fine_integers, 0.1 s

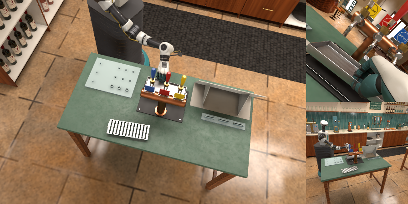R 669 -290 73, 20 -30 -93, 51 -78 36, 0, tips 15 40 124, 21 53 125, 3 52 125, -13 50 122, -28 48 108. Base. Camera 1095 -1120 1552, -23 39 -89, 79 61 6
66920,-29036,7335,26691,7959,1470,0,1494,3991,12372,2115,5337,12493,310,5161,12454,-1254,4964,12159,-2760,4809,10803,0,0,0

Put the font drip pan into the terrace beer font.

67184,-29110,6737,26626,7883,1569,0,1093,6795,10972,1955,3057,11198,400,4571,12148,-1141,4388,11877,-2734,4759,10786,20,1,-1
